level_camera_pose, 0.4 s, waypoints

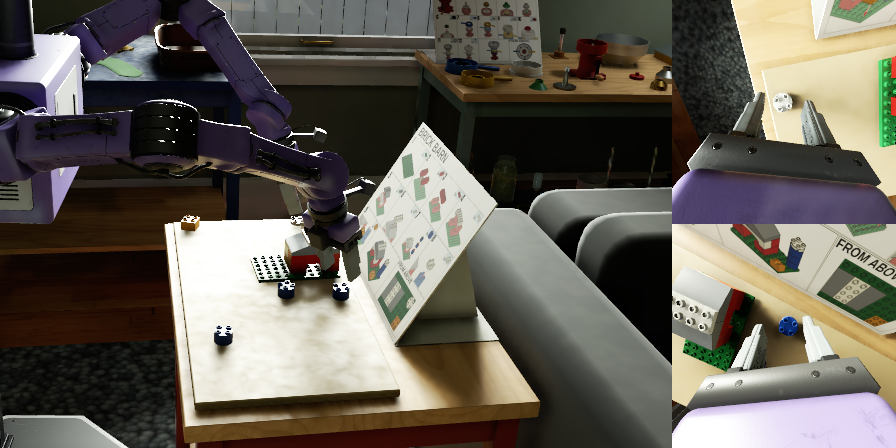R 58 762 1510, 22 94 26, 76 0 -65, 52. L -31 776 1829, 33 94 -5, -16 0 -99, 52. Base. Camera 837, 3 41 91, 100 -7 0
R515690627522594526576500435052 L492694707533594495484500401052 B500500500

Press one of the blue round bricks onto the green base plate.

R515693627523594525573500432052
